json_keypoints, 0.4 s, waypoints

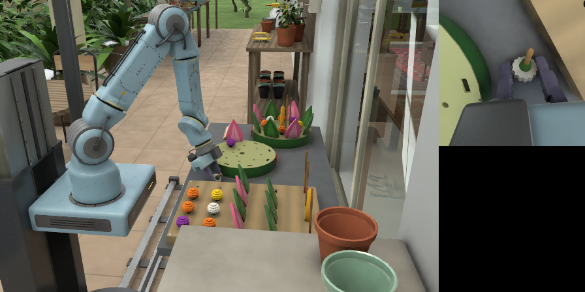R 413 156 -10, 45 -20 -87, -40 -92 0, 32. Base. Camera 576 -1049 629, -12 91 -40, 99 13 -1
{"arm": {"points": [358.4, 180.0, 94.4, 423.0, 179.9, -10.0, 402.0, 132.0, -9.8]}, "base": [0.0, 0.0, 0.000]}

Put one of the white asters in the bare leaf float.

{"arm": {"points": [358.2, 180.8, 103.7, 422.1, 178.0, -0.6, 403.0, 134.0, -0.2]}, "base": [0.0, -0.3, 0.000]}
